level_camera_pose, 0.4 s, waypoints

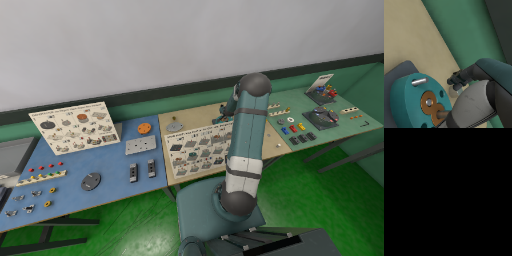R 252 740 663, 32 94 8, -24 0 97, 96, tips 15 -9 124, 22 103 125, 5 103 126. Base. Camera 818, 0 80 60, 100 0 0
R563685416532594508476500597096t500500500i500500500m500500500 B500500500

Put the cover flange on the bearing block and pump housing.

R563673416532594508476500597096t500500501i499501500
